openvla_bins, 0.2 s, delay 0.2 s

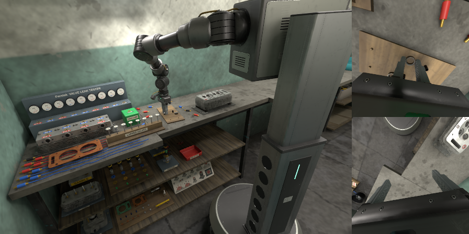R 588 -377 1184, 6 89 45, -97 -6 25, 110. L -74 -35 1215, 6 89 46, -48 -38 79, 26. Base. Camera 1341, -6 -89 -45

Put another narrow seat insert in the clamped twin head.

128 128 128 128 128 128 255 128 122 125 128 128 128 45 128 128 128
